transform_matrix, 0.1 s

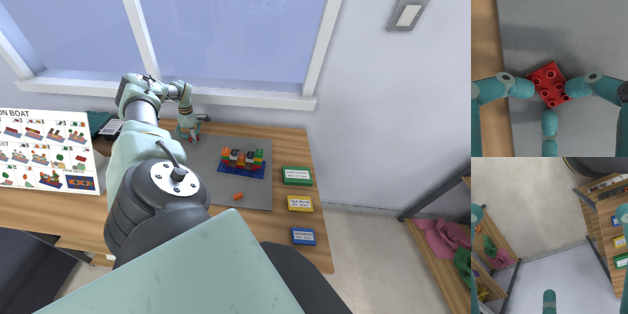R 426 -153 382, 0 0 -100, 0 100 0, 142, tips 0 -82 147, 71 41 147, -71 41 147. L 241 780 15, 0 0 -100, -7 -100 0, 35, tips 0 26 133, 22 -13 133, -22 -13 133. Base. Head 59 46. Camera 66 72 611, 35 60 -72, 86 -51 0
right matrix: -1.000 0.000 -0.002 0.426 0.000 1.000 0.000 -0.153 0.002 0.000 -1.000 0.382; gripper: 0.142; thumb: 0.000 -0.082 0.147; index: 0.071 0.041 0.147; middle: -0.071 0.041 0.147
left matrix: 0.998 -0.066 0.001 0.241 -0.066 -0.998 0.002 0.780 0.001 -0.002 -1.000 0.015; gripper: 0.035; thumb: 0.000 0.026 0.133; index: 0.022 -0.013 0.133; middle: -0.022 -0.013 0.133
base: 0.000 0.000 0.000
head: 1.035 0.802

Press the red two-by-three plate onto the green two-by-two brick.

right matrix: -1.000 0.000 -0.003 0.426 0.000 1.000 0.000 -0.153 0.003 0.000 -1.000 0.382
left matrix: 0.998 -0.067 0.000 0.241 -0.067 -0.998 0.003 0.780 0.000 -0.003 -1.000 0.015; gripper: 0.030; thumb: 0.000 0.022 0.133; index: 0.018 -0.011 0.133; middle: -0.018 -0.011 0.133
